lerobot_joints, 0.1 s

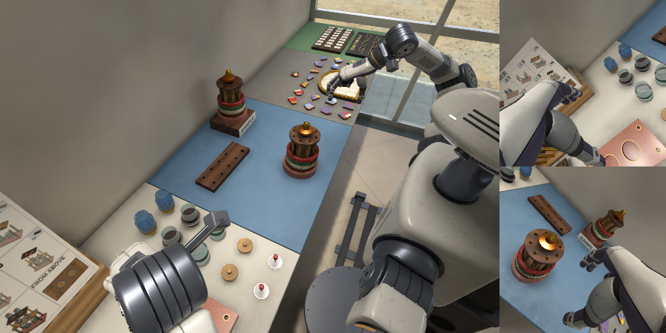R joints 132 84 -90 127 102 -86 27, 391 -308 283, 1 0 -100, 94 34 1, 79, tips 15 0 124, 24 94 125, 7 94 125, -10 40 66, -22 39 60. L joints 8 94 36 106 95 -96 18, 411 471 329, 0 0 -100, -100 0 0, 96, tips 15 12 123, 21 -106 124, 4 -106 125, -13 -107 122, -28 -104 102. Torso joints 574. Base. Camera 181 495 792, 42 -53 -74, -80 -60 -3
{"right_j1.pos": 132.2, "right_j2.pos": 84.0, "right_j3.pos": -90.2, "right_j4.pos": 127.1, "right_j5.pos": 102.4, "right_j6.pos": -86.3, "right_j7.pos": 27.4, "right_grip.pos": 83, "right_thumb_x.pos": 15.2, "right_thumb_y.pos": -0.4, "right_thumb_z.pos": 124.0, "right_index_x.pos": 23.6, "right_index_y.pos": 94.1, "right_index_z.pos": 125.4, "right_middle_x.pos": 6.8, "right_middle_y.pos": 94.1, "right_middle_z.pos": 124.7, "right_ring_x.pos": -10.1, "right_ring_y.pos": 40.0, "right_ring_z.pos": 65.9, "right_little_x.pos": -21.8, "right_little_y.pos": 39.3, "right_little_z.pos": 59.7, "left_j1.pos": 8.2, "left_j2.pos": 93.6, "left_j3.pos": 36.0, "left_j4.pos": 105.5, "left_j5.pos": 95.0, "left_j6.pos": -96.1, "left_j7.pos": 17.7, "left_grip.pos": 100, "left_thumb_x.pos": 15.0, "left_thumb_y.pos": 12.0, "left_thumb_z.pos": 123.1, "left_index_x.pos": 21.1, "left_index_y.pos": -105.6, "left_index_z.pos": 124.2, "left_middle_x.pos": 4.0, "left_middle_y.pos": -106.2, "left_middle_z.pos": 125.3, "left_ring_x.pos": -12.6, "left_ring_y.pos": -106.9, "left_ring_z.pos": 121.5, "left_little_x.pos": -28.2, "left_little_y.pos": -104.4, "left_little_z.pos": 102.2, "t1.pos": 574.1, "forward.pos": 0.0, "left.pos": 0.0, "turn_left.pos": 0.0}

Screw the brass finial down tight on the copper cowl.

{"done": true}
